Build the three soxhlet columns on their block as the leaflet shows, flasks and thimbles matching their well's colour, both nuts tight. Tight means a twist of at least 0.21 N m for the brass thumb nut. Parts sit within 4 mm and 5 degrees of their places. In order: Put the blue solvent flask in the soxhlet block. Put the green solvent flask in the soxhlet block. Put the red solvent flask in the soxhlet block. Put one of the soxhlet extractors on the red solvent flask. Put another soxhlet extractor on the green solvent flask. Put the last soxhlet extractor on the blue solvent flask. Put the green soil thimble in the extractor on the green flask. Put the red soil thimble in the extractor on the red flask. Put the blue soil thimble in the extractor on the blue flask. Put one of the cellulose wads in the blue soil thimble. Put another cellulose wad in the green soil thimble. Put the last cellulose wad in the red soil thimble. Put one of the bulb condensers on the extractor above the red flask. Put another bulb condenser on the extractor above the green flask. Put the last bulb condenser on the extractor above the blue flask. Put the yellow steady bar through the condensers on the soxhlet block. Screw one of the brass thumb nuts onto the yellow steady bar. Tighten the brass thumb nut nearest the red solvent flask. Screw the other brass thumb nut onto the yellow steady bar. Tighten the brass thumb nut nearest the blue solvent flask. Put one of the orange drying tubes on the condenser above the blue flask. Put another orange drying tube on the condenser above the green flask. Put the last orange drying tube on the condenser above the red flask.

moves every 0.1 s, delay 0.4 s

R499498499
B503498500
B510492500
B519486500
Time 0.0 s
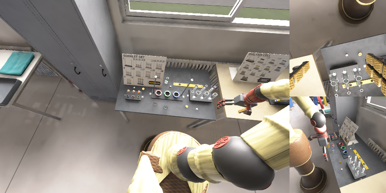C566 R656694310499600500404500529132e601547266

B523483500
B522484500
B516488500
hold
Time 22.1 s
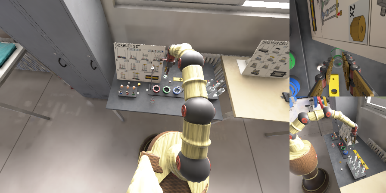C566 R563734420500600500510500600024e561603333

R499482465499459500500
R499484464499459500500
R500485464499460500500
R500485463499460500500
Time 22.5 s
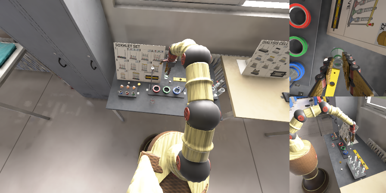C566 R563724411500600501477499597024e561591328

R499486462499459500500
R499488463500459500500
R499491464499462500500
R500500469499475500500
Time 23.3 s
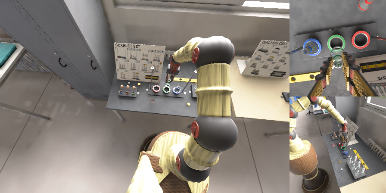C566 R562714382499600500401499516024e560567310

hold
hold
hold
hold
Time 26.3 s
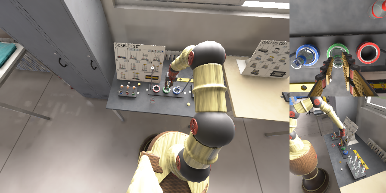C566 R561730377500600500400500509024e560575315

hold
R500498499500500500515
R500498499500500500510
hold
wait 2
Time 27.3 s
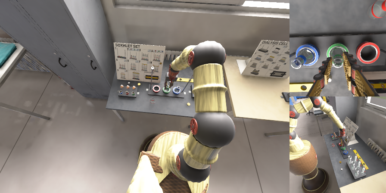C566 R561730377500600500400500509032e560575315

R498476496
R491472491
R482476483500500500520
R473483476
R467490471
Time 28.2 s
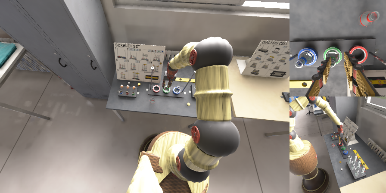C566 R554718371500600501400500509034e556565306

R469498472
R475504477
R484510485
R492514492
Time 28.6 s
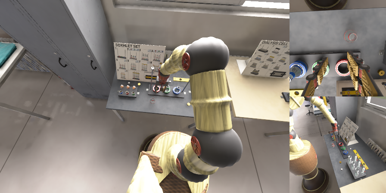C566 R538716357501600500401501510054e548559299

R498510496
hold
hold
hold
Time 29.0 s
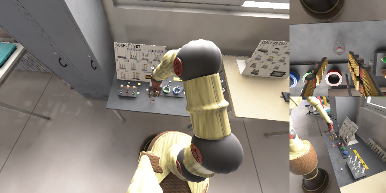C566 R528718348501600500401501510054e542559296

hold
hold
R500508500500500500486
R500517499
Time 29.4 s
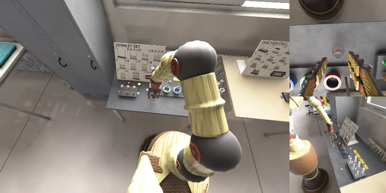C566 R527721347500600500400500510054e541560297

R500522498
R500520499
R501517498
R501512498
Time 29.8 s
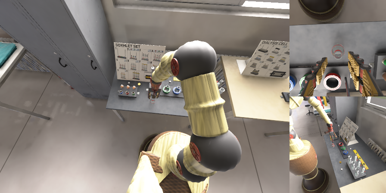C566 R527722348500600500401500510054e540561298

R501505499
hold
R500498499
R500498499500500500479
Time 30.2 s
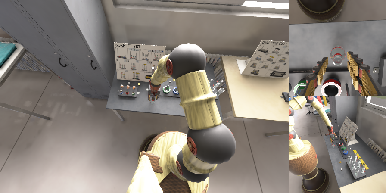C566 R527732347500600499401500510047e539568303

hold
hold
hold
hold
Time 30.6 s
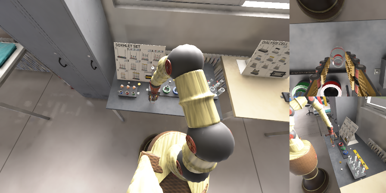C566 R527734347500600500401500510040e539569304

hold
hold
hold
hold
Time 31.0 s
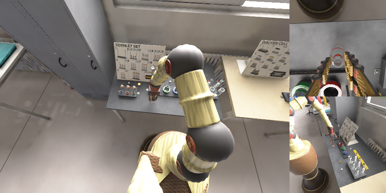C566 R527734347500600499400500510031e539569304

hold
R504488499
R508478501
R519472507
R528473514
R528475524500500500500
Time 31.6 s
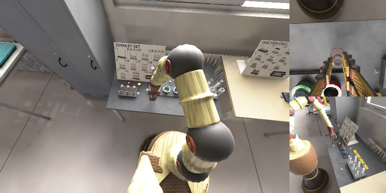C566 R527734347500600499401500510023e539569304

R523477532
R514479539
R507482542
R504487539
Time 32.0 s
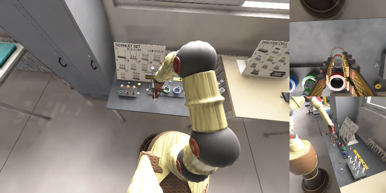C566 R534724351500600500401500510023e545563301

R503493534
R500503525
R495512516
R491515508
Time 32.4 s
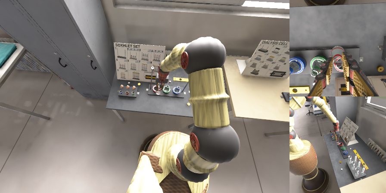C566 R540715367500600499400500510023e549563304

R491511502
R495505499
hold
R500498499
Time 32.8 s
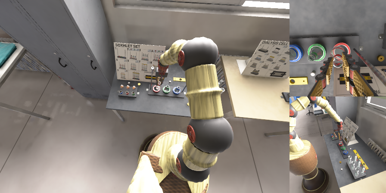C566 R540717378500600499400500510023e548568310

hold
hold
hold
hold
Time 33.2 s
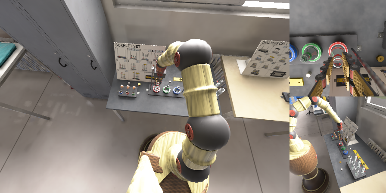C566 R537721379500600500400500510023e547571311

R501499498
R501501498
R501503498
R500504499
R500504499
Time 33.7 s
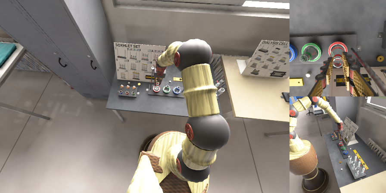C566 R537721379500600500400500510023e547571312

R500503499
R501503498
R501503498
R501503499
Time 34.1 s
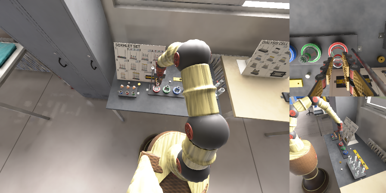C566 R537722379500600500400500510023e547572312

R500503499
R500503499
R501503499
R501503499
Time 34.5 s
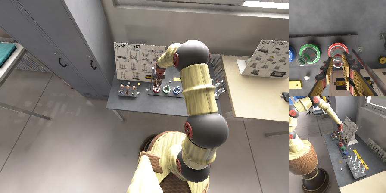C566 R537725379500600500400500510023e547573313

R501503499
R500503499
R500503499
R500503499
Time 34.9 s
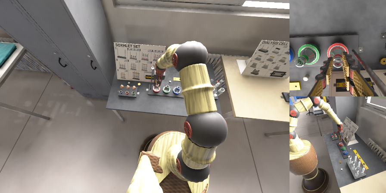C566 R537727379500600500400500510023e547575314

R501503499
R501498499
R501498498
hold
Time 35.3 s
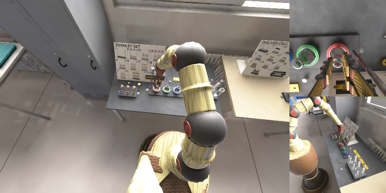C566 R537729379500600500400500510023e546576315

hold
hold
hold
R500498499500500500514
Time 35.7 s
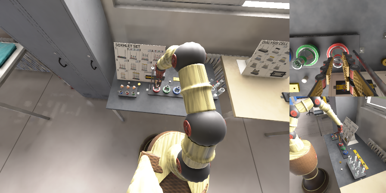C566 R537730379500600500400500510023e546577316

R501498499500500500511
hold
hold
hold
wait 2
